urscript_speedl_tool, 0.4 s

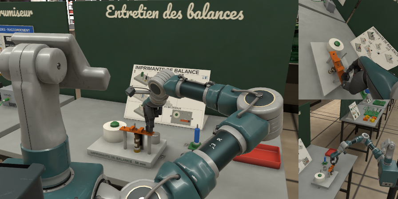R -1 424 907, -1 100 1, -25 -1 97, 15, tips 16 26 124, 16 69 126, 6 44 67, -10 40 60, -22 40 54. Base. Camera 572, 0 33 94, 100 0 0

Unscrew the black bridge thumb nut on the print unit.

speedl(in_tool([0.000, 0.002, 0.003, 0.01, -0.01, 1.92]), a=5)
rq_move(196)
set_thumb([-0.003, -0.010, 0.000])
set_index([0.000, 0.011, 0.000])
set_middle([0.000, 0.000, 0.012])
set_ring([0.000, 0.000, 0.005])
set_little([0.002, -0.003, 0.011])
set_base([0.000, 0.000, 0.000])
